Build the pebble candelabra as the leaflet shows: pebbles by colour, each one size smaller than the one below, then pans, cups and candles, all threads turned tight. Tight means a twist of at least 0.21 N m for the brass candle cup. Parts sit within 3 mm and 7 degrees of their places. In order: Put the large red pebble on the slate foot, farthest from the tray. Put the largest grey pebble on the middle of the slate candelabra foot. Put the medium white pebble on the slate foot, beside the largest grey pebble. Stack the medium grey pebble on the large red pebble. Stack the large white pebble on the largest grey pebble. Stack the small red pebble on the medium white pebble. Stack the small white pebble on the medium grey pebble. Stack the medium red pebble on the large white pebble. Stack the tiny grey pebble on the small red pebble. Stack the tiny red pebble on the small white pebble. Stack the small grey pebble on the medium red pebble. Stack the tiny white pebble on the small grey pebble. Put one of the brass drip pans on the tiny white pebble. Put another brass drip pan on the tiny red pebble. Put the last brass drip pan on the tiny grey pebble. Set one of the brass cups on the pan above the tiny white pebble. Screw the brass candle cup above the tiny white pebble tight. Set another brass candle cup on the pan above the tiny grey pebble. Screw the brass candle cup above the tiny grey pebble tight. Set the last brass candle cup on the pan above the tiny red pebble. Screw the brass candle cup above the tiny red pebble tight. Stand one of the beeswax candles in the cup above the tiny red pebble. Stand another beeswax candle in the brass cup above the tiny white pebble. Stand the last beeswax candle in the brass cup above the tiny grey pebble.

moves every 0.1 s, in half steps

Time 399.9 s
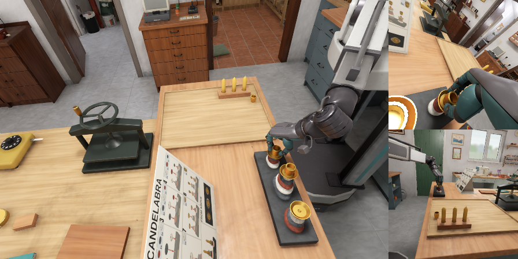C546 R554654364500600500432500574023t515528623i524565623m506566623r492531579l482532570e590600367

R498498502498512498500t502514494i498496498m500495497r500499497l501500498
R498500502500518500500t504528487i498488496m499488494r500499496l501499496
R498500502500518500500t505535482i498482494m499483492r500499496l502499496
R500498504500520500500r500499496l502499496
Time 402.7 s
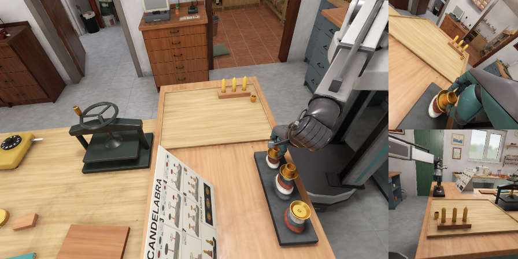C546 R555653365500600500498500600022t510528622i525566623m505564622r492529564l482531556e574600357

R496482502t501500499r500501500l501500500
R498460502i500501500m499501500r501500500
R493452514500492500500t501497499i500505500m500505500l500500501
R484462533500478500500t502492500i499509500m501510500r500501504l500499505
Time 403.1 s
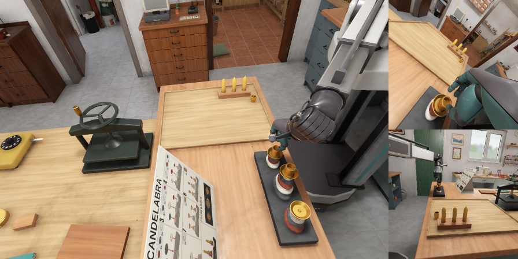C546 R554646366500600500494500600028t511526621i525569623m504568622r492529564l482531556e574595358

R476478549500468500500t503490501i499512500m501512501r499501506l500500509
R473494555500462500500t503493501m501508501l501500508
R473502555500460500500i499504500r500500506l500501508
R473506557500460502500i499500500m501500500r500500505
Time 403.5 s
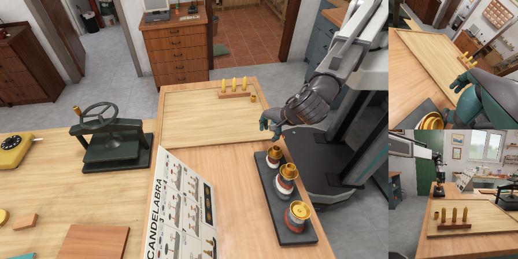C546 R549645376501600500470500595045t514518622i524579623m505578623r492530572l482530565e576592370

R473506557500462502500t501500500m501500500r500500504l500502505
R473504557500462500500i500499500r500501503l500501502
R471504557500460500500l500501502
R471504557500460502500r499501501l500501502
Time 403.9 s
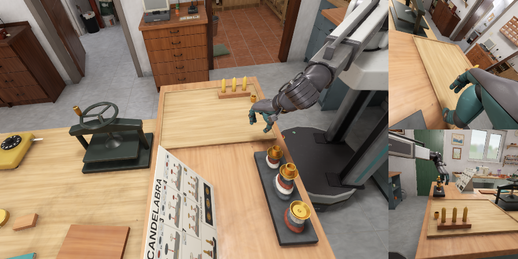C546 R543646389501600500441501581045t515518622i524578623m506578623r492531577l482532569e579593385

R473504557500460502500
R473504557500460502500
R475504551500464502500l501500501
R478504543500472502500
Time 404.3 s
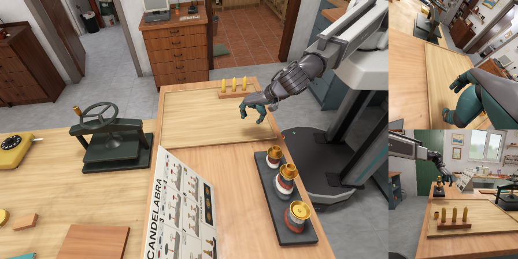C546 R538647400500600500422500562045t515518622i524578623m506578623r491531578l481532570e580594400

R484502531500480500500
hold
hold
hold
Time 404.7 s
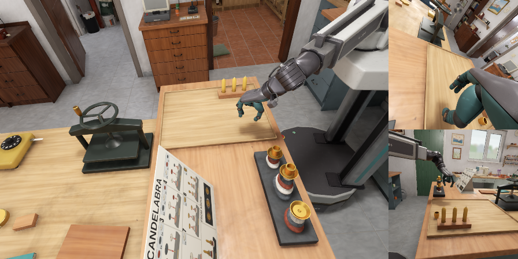C546 R536647402500600500418500557045t515518622i524578623m506578623r491531578l482532571e580594405

hold
hold
R498502504
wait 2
R500500502
hold
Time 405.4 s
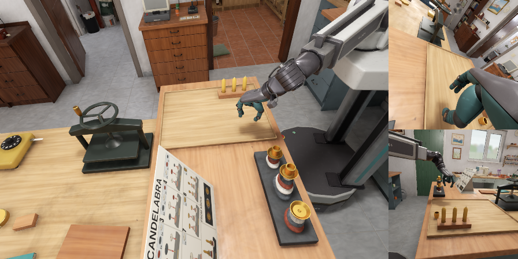C546 R536647402500600500418500557045t515518622i524578623m506578623r491531578l482532571e580594405

hold
R498500502 B495505500
B487513500
B480522500
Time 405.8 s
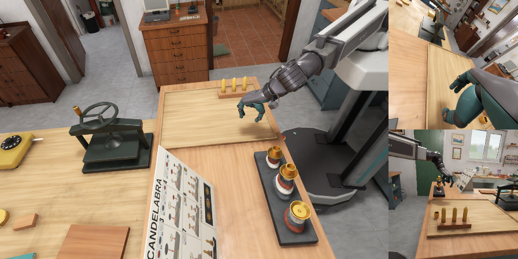C546 R538647400501600500418501557045t515518622i524578623m506578623r491531578l482532571e582594402

B475527501
B472529501
B473528500
B478524500
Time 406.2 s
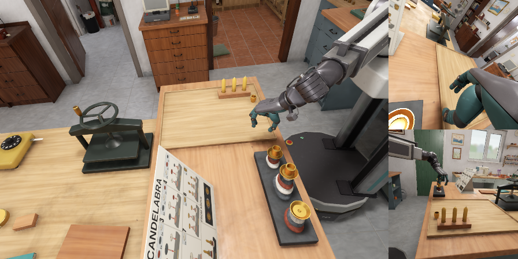C546 R548647386500600500418500557045t515518622i524578623m506578623r491531578l482532571e592594389

B485516500
hold
hold
hold
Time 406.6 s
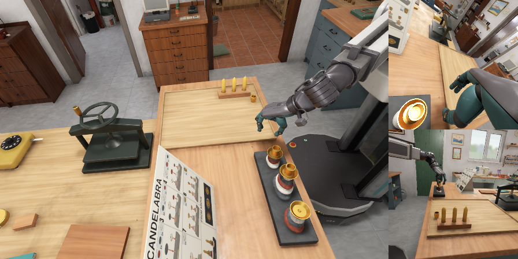C546 R551647382500600500418500557045t515518622i524578623m506578623r491531578l482532571e594594385

hold
R498500502
R491502514500492500500
R483504527500484500500
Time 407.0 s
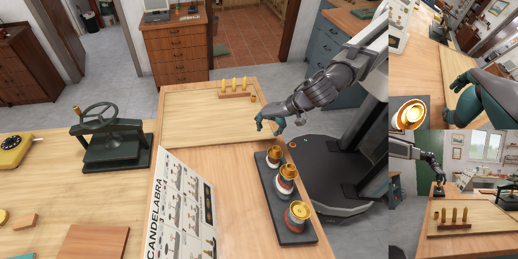C546 R550647383500600500417500555045t515518622i524578623m506578623r491531578l482532571e594594386

R472506541500474500500
R465510552500468500500
R463510558500464500500
R461510558498464502500
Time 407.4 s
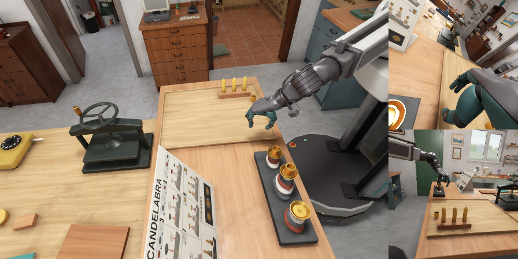C546 R544649392501600501407501536045t515518622i524578623m506578623r491531578l482532571e591596399

R461510560498464502500
R463512560500464502500
R465510560500462500500
R469510561500462500500
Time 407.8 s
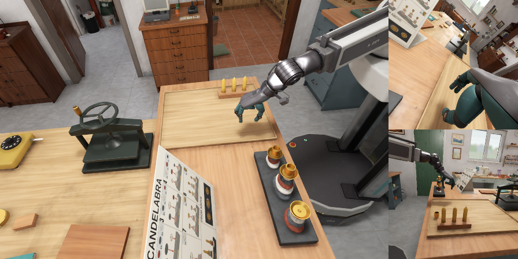C546 R536652404501600500400501509045t515518622i524578623m506578623r491531578l481532571e586598415

R473510561500464502500
R479510561500464502500
R487512563500464500500
R493512566500464500500
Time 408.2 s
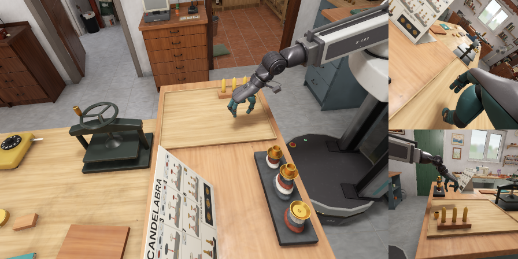C546 R532654417500600500402500482045t515518622i524578623m506578623r491531578l481532571e582600431

R497510566500464500500
R501510566500462500500
R507512566500462500500
R513512569500464500500
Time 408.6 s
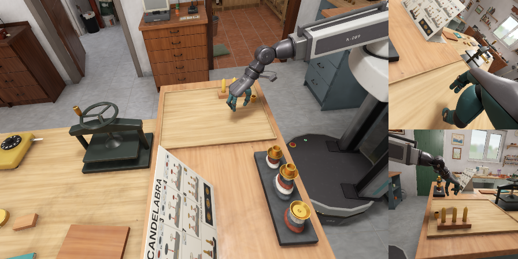C546 R532656430500600500410500456045t515518622i524578623m506578623r491531578l482532571e579602447

R521512569500464500500
R525512569500462500500
R528512572500462500500
R532510572500462498500
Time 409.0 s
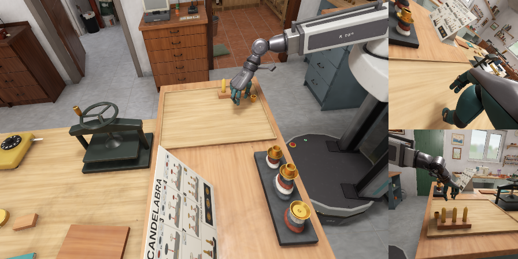C546 R537659445499600500426499433045t515518622i524578623m506578623r491531578l482532571e580604464

R532510572502464498500
R532512572502464498500
R531512570502464498500
R529510564500468498500
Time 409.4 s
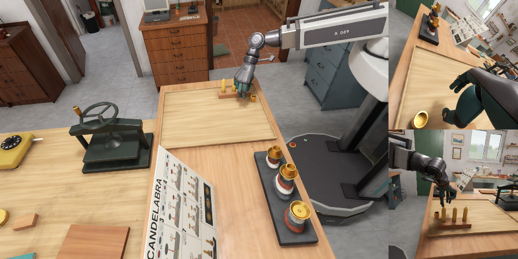C546 R544661460499600500446499416045t515518622i524578623m506578623r491531578l482532571e580606479

R522508549500476498500
R514508533502482498500
R507506520502488498500
R503502512
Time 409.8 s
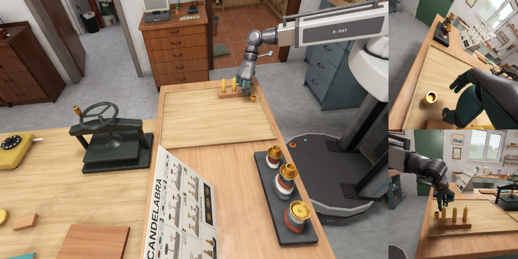C546 R548662467499600500459499409045t515518622i524578623m506578623r491531578l482532571e579607486

hold
hold
hold
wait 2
R524514491
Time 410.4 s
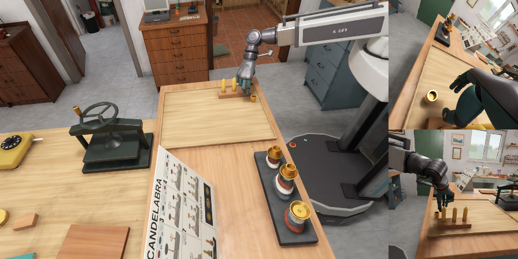C546 R548662468500600500459500409045t515518622i524578623m506578623r491531578l482532571e579607487

R547530480
R543544482
R522550491
R508540496
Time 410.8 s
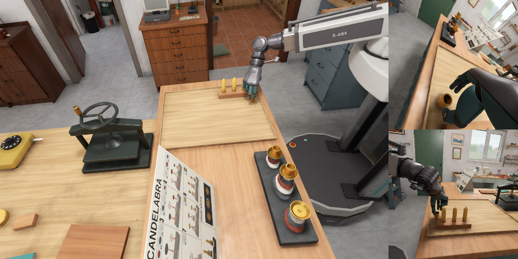C546 R556671465500600500459500409045t515518622i524578623m506578623r491531578l481532571e587613484

R502526500
R500512500
hold
R498500502
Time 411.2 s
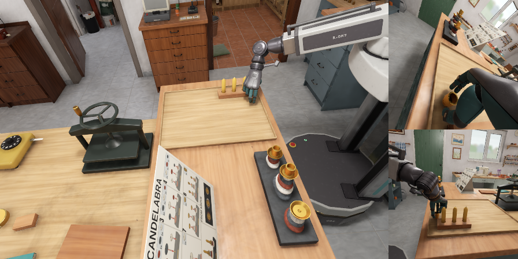C546 R557674464500600500459500409045t515518622i524578623m506578623r491531578l481532571e587616484

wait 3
Rt500503500i500497500m500496500
Rt500506500i500493500m500493500
Rt500509500i500490500m500490500
Rt500510500i500489500m500489500
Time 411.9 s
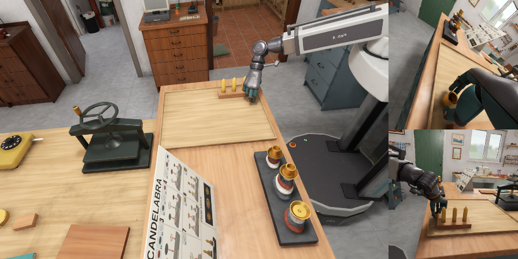C546 R557674464500600500459500409033t515523622i524571623m506571623r491531578l481532571e587616484

Rt500510500i500495500m500494500
Rt500499500i500495500m500495500
Rt501506498i499496499m500495498l501500500
Rt502520492i498488497m499488495r501499496l501500497
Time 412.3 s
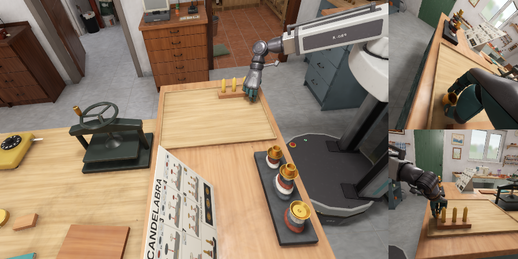C546 R557674464500600500459500409024t515526622i524565623m507566624r491531578l482532571e587616484

Rt504534484i497484495m499483492l502499496
Rt504534484i498484495m499483492r500499496
R498488500t505535483i498481494m499481491r500499496l502500496
R498466498500498500500t504533484r500499496l502499496
